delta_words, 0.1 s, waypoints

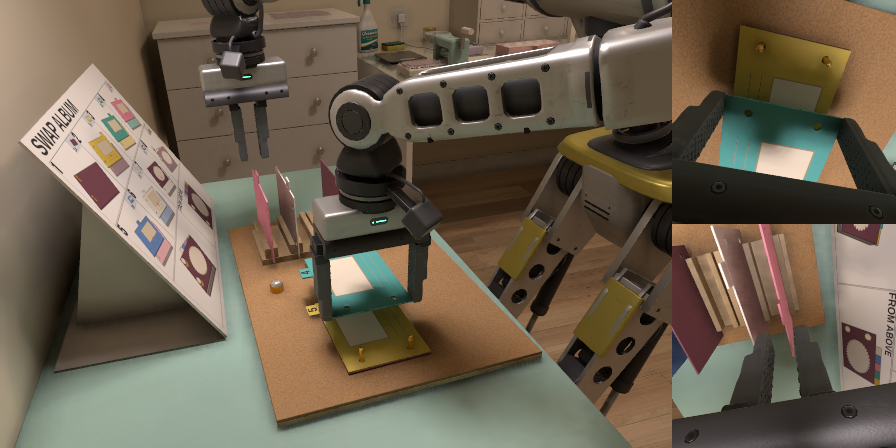R -130 245 726, 1 100 -1, -96 1 -28, 19. L 22 342 489, -2 100 0, -96 -1 -29, 94. Base. Camera 404, -2 45 89, 100 5 0

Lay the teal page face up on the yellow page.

R left 1 down 1 away 2 ccw 1 tipleft 1 open 1 L down 2 near 1 ccw 1 tipright 1 close 5 B500500500
